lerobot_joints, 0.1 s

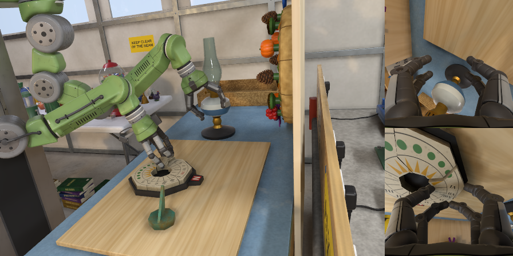R joints -58 4 50 55 139 102 80, 419 262 56, 35 25 -91, -57 82 0, 53, tips 18 -33 146, 18 36 146, -18 7 140, -18 -7 140. L joints 36 -17 67 77 135 127 130, 467 480 147, 34 25 -90, -78 -46 -42, 67, tips 18 42 147, 18 -42 146, -18 -42 146, -18 42 147. Torso joints 738. Base. Camera 999 -379 446, -55 76 -34, 83 55 -12
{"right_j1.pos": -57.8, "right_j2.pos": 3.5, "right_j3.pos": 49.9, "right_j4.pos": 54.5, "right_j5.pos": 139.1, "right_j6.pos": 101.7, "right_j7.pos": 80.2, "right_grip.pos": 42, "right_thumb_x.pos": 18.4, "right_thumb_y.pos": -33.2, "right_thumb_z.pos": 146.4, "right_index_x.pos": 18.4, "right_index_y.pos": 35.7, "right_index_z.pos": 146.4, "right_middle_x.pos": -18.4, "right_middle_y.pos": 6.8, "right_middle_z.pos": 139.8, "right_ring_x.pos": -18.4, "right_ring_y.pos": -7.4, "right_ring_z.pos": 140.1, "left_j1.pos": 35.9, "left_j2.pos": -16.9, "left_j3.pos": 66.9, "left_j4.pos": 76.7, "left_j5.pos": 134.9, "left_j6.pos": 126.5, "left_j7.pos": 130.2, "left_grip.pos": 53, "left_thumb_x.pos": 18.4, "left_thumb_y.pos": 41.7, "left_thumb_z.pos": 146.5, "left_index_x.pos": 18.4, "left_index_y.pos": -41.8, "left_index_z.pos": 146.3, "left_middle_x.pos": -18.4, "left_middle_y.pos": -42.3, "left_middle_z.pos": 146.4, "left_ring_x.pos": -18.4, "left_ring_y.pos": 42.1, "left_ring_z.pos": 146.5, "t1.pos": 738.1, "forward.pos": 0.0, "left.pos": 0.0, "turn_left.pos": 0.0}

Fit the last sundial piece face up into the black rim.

{"right_j1.pos": -57.8, "right_j2.pos": 3.6, "right_j3.pos": 49.3, "right_j4.pos": 54.5, "right_j5.pos": 139.4, "right_j6.pos": 101.0, "right_j7.pos": 80.7, "right_grip.pos": 31, "right_thumb_x.pos": 18.4, "right_thumb_y.pos": -28.2, "right_thumb_z.pos": 145.3, "right_index_x.pos": 18.4, "right_index_y.pos": 27.7, "right_index_z.pos": 145.4, "right_middle_x.pos": -18.4, "right_middle_y.pos": 5.8, "right_middle_z.pos": 139.8, "right_ring_x.pos": -18.4, "right_ring_y.pos": -5.9, "right_ring_z.pos": 139.0, "left_j1.pos": 35.9, "left_j2.pos": -16.9, "left_j3.pos": 66.9, "left_j4.pos": 76.7, "left_j5.pos": 134.9, "left_j6.pos": 126.5, "left_j7.pos": 130.2, "left_grip.pos": 54, "left_thumb_x.pos": 18.4, "left_thumb_y.pos": 41.5, "left_thumb_z.pos": 146.5, "left_index_x.pos": 18.4, "left_index_y.pos": -42.1, "left_index_z.pos": 146.3, "left_middle_x.pos": -18.4, "left_middle_y.pos": -43.1, "left_middle_z.pos": 146.4, "left_ring_x.pos": -18.4, "left_ring_y.pos": 42.7, "left_ring_z.pos": 146.5, "t1.pos": 738.1, "forward.pos": 0.0, "left.pos": -0.1, "turn_left.pos": 0.0}
